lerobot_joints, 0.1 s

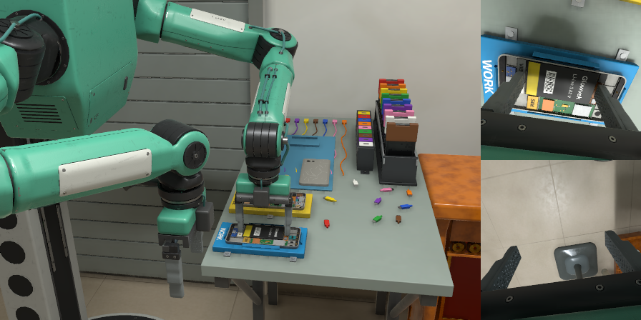R joints 63 79 -79 132 -104 82 -127, 395 -360 149, 0 0 -100, 0 100 0, 110. L joints 74 13 -104 98 71 -76 0, 471 -38 32, 0 0 -100, 100 1 0, 92. Torso joints 692. Base. Camera 626 -1062 666, -18 89 -41, 98 18 -3
{"right_j1.pos": 63.4, "right_j2.pos": 79.3, "right_j3.pos": -78.6, "right_j4.pos": 131.8, "right_j5.pos": -103.5, "right_j6.pos": 82.3, "right_j7.pos": -127.1, "right_grip.pos": 100, "left_j1.pos": 73.9, "left_j2.pos": 12.9, "left_j3.pos": -103.6, "left_j4.pos": 98.4, "left_j5.pos": 71.5, "left_j6.pos": -76.0, "left_j7.pos": 0.4, "left_grip.pos": 83, "t1.pos": 692.0, "forward.pos": 0.0, "left.pos": 0.0, "turn_left.pos": 0.0}

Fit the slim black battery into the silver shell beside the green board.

{"right_j1.pos": 63.4, "right_j2.pos": 79.3, "right_j3.pos": -78.6, "right_j4.pos": 131.8, "right_j5.pos": -103.5, "right_j6.pos": 82.3, "right_j7.pos": -127.1, "right_grip.pos": 100, "left_j1.pos": 73.9, "left_j2.pos": 12.9, "left_j3.pos": -103.6, "left_j4.pos": 98.4, "left_j5.pos": 71.5, "left_j6.pos": -76.0, "left_j7.pos": 0.4, "left_grip.pos": 93, "t1.pos": 692.0, "forward.pos": 0.0, "left.pos": 0.0, "turn_left.pos": 0.0}
